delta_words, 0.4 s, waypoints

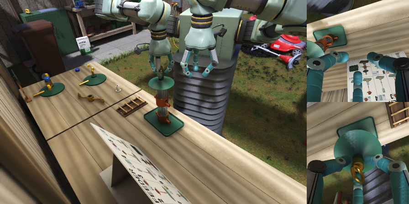R 6 373 684, 0 100 0, 21 0 98, 29, tips 0 -22 146, 19 11 147, -20 12 147. L 128 303 548, -1 100 0, 84 0 -55, 39, tips 0 28 146, 24 -14 147, -24 -14 146. Base. Camera 663, -4 61 79, 100 7 0

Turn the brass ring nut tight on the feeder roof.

R up 1 ccw 57t500500500i500500500m500501500 L open 1t500500500i500500500m499499500 B500500500
